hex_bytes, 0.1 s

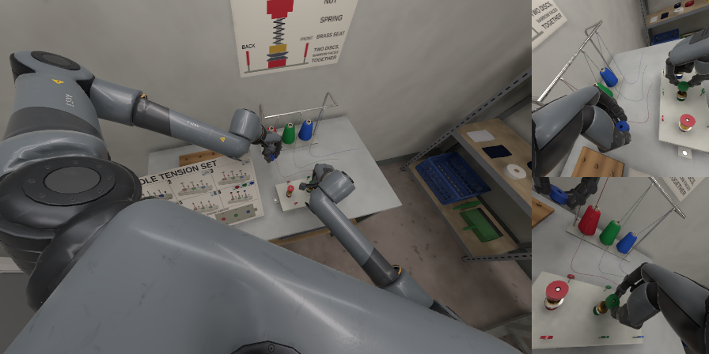R 196 636 312, 1 100 -1, 16 0 99, 5, tips 17 32 123, 25 61 124, 6 45 64, -14 42 56. L 21 566 388, 2 98 -19, -60 -14 -79, 17, tips 17 -28 124, 25 -62 125, 6 -62 125, -14 -43 56. Base. Head 22 62. Camera 741, 0 88 47, 100 0 0

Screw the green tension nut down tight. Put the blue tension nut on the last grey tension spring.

7FE8017B9800800800F3E7EA7C580D80783C81480080080080080080080D8087B28237D17FDFA2800800800800800800800800800800800800800800800800800
